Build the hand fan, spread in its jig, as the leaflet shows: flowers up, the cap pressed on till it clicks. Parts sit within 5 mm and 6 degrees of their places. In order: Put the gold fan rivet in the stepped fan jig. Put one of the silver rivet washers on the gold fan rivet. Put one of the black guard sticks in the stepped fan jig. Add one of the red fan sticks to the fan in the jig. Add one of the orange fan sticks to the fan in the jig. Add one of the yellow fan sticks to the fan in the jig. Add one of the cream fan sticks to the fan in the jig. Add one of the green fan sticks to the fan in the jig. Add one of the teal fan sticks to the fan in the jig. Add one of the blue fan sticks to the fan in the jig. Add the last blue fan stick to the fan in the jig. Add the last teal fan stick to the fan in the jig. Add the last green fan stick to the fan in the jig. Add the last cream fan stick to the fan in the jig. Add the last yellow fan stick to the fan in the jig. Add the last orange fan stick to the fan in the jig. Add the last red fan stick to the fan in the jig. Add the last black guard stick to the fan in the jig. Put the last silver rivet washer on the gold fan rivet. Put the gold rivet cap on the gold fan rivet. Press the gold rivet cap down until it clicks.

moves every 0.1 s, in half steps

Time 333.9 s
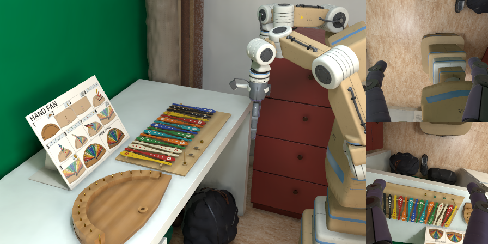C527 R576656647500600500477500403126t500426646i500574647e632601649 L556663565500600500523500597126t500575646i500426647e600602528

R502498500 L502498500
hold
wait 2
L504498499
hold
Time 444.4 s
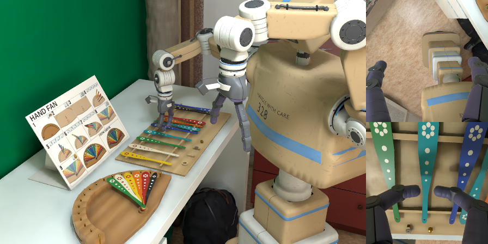C527 R482725672500600500539500592018t500482630i500517631e526634690 L527626484500600500455500590126t500575646i500426647e591563489

R502512498
R502518498
R502520498
R502520498
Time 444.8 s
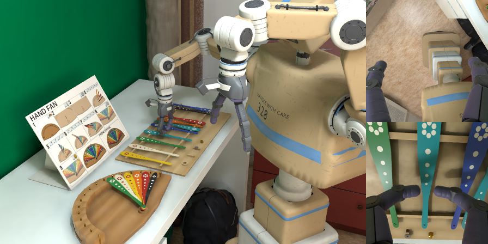C527 R482729672501600500539500592018t500482630i500517631e525634690 L527626484500600500455500590126t500575646i500426647e591563489

R502518498
R502512500
R502508500
hold
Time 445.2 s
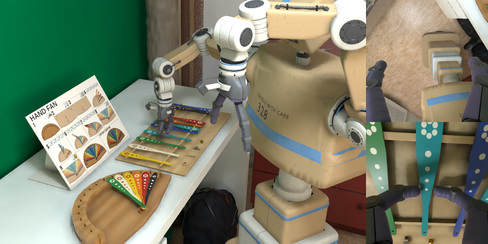C527 R481733672500600500539500592018t500482630i500517631e523634689 L527626484500600500455500590126t500575646i500426647e591563489

R502498498
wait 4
R502496498
hold
hold
Rt500506501i500495500
hold
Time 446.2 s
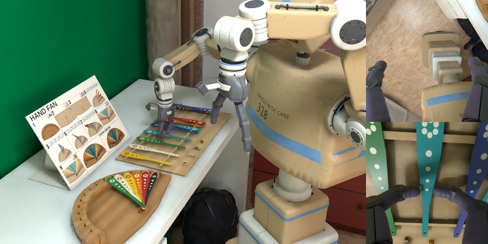C527 R481733672500600500539500592017t500483630i500517631e523634689 L527626484500600500455500590126t500575646i500426647e591563489

Rt500505500i500495500
Rt500500499i500498499
Rt500501497i500494496
hold
Rt500503498i500494497
Ri500496499
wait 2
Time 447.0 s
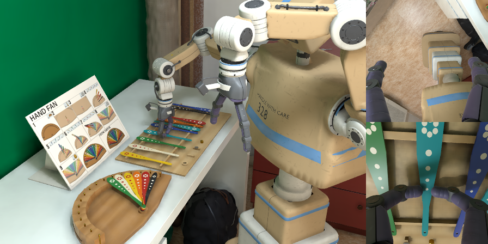C527 R481733672500600500539500592011t500486629i500514630e523634689 L527626484500600500455500590126t500575646i500426647e591563489

R502494498
R502490498
R500480490
R496470477500502500500
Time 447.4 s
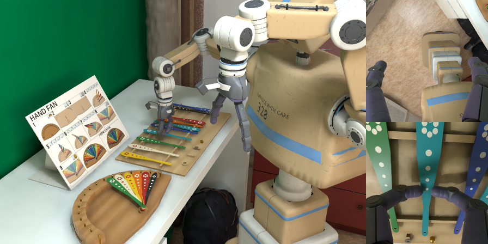C527 R481730670500600500539500592011t500486629i500514630e524634689 L527626484500600500455500590126t500575646i500426647e591563489

R488462453500504500500
R480458428500506500500
R472462404500506500500
R467470387500508500500
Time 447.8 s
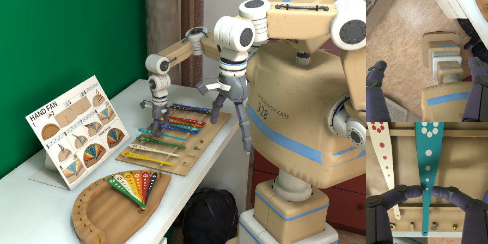C527 R476723654500600500543500590011t500486629i500514630e516632685 L527626484500600500455500590126t500575646i500426647e591563489

R465476376500510500500
R464480370500510500500
R465484374500508500500e414480410
R463482372498510500500
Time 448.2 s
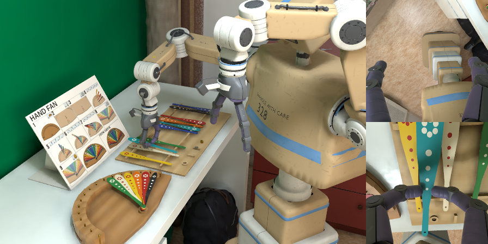C527 R467720627500600501549499587011t500486629i500514630e497629668 L527626484500600500455500590126t500575646i500426647e591563489

R463480374498510500500
R466482370498510500500e443484385
R466486370500508500500e451482374
R465490376500508502500e465492376
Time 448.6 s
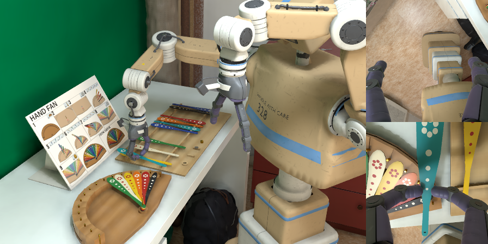C527 R459717600501600501555499583011t500486629i500514630e485625644 L527626484500600500455500590126t500575646i500426647e591563489

R464496378500508502500e476502372
R466500382500508502500
R470500389500508502500
R476502406500508502500
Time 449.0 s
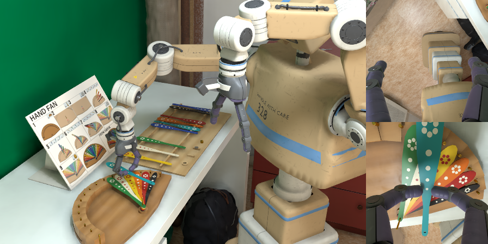C527 R452718575501600501560499580011t500486629i500514630e482626617 L527626484500600500455500590126t500575646i500426647e591563489

R480500430
R487500455498502502500
R494498477
R500498490500502502500
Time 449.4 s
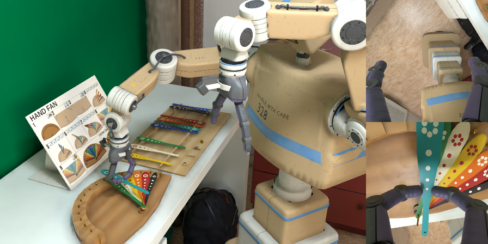C527 R449718566501600500562500579011t500486629i500514630e484629603 L527626484500600500455500590126t500575646i500426647e591563489

hold
R504498503500500502500
hold
hold
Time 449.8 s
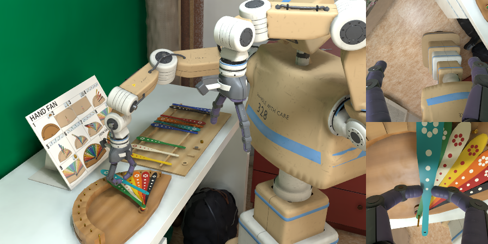C527 R449718566500600500562500578011t500486629i500514630e484629603 L527626484500600500455500590126t500575646i500426647e591563489

hold
hold
hold
R504496503
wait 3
R504498501
R501500496
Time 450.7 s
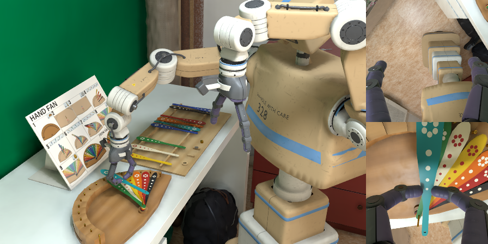C527 R449718567500600500562500578011t500486629i500514630e484629603 L527626484500600500455500590126t500575646i500426647e591563489

R499502494
R497500491
R497500491
R497502491
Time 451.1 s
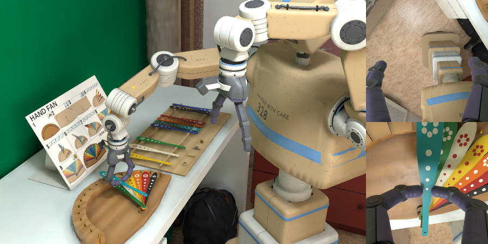C527 R448719565500600500562500578011t500486629i500514630e485630600 L527626484500600500455500590126t500575646i500426647e591563489

R497502493
R499502496
R502502498
R504504501
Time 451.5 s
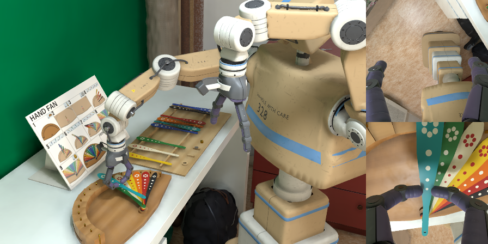C527 R447720563500600500562500578011t500486629i500514630e486631596 L527626484500600500455500590126t500575646i500426647e591563489

R506506503t500503499i500495497
R506506503
R504508503
R504508503
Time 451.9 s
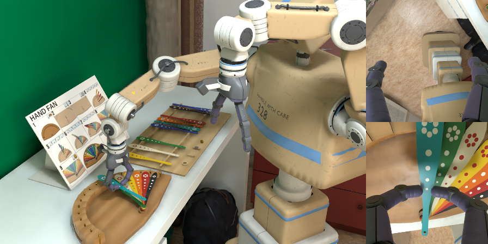C527 R447722563500600500562500578011t500486630i500513630e487633596 L527626484500600500455500590126t500575646i500426647e591563489

R504508501
R504508501
R506508501
R506508503
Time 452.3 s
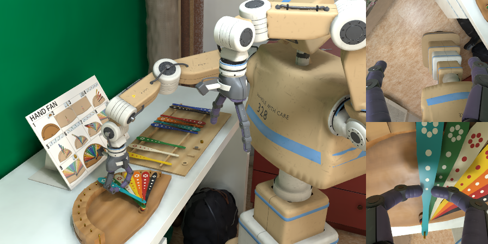C527 R447725563500600500562500578011t500486630i500513630e487635595 L527626484500600500455500590126t500575646i500426647e591563489

R504508503
R504508501
R506506501
R506504503
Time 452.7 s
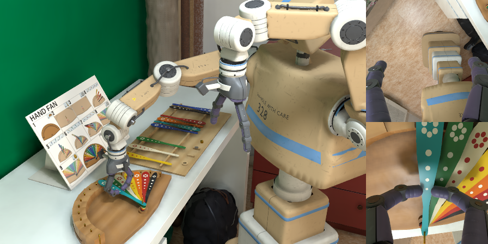C527 R447727563500600500562500578011t500486630i500513630e487636595 L527626484500600500455500590126t500575646i500426647e591563489

R504502503
hold
hold
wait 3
R506496503
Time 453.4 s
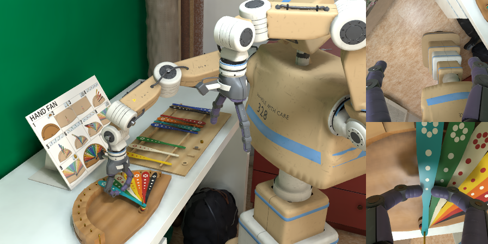C527 R447728563500600500562500578011t500486630i500513630e488637594 L527626484500600500455500590126t500575646i500426647e591563489

hold
hold
hold
Rt500502499i500496499
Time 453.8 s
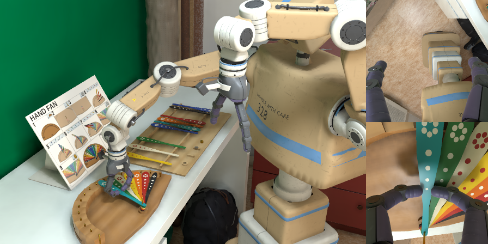C527 R447728564500600500562500578011t500486630i500513630e487637595 L527626484500600500455500590126t500575646i500426647e591563489

Rt500501500i500499500
Rt500499500i500501500
Rt500497500i500503500
Rt500496500i500504500
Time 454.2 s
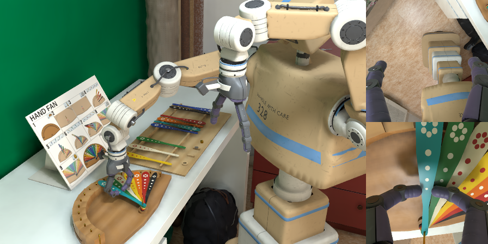C527 R447728564500600500562500578014t500484630i500515630e487637595 L527626484500600500455500590126t500575646i500426647e591563489

Ri500503500
R506496503
hold
hold
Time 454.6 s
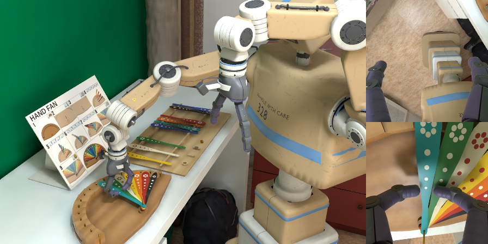C527 R447728564500600500562500578019t500482630i500517630e487637595 L527626484500600500455500590126t500575646i500426647e591563489

R504490501
R506484503500502500500
R512478514500508500500
R517476531502514500500
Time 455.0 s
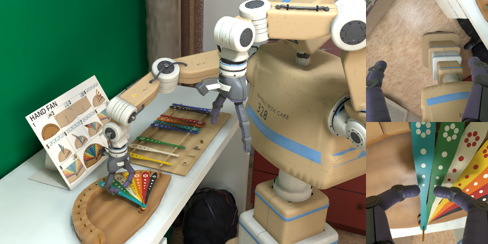C527 R448725565500600500565500576019t500482630i500517630e486635598 L527626484500600500455500590126t500575646i500426647e591563489

R526476561502526498500
R534478587500538498500
R542484607498550500500e485482635
R551490625500558500500e498486642
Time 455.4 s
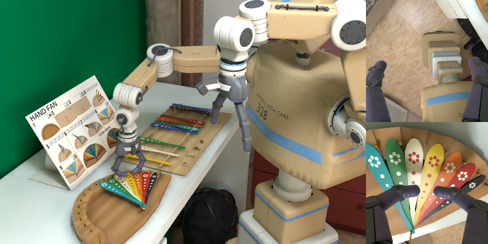C527 R455721584499600500585501553019t500482630i500517630e481630622 L527626484500600500455500590126t500575646i500426647e591563489

R553496629500560498500e514488632
R552498631500562498500e526492628
R553498629500562498500e538498622
R554498631501562496500e552506621
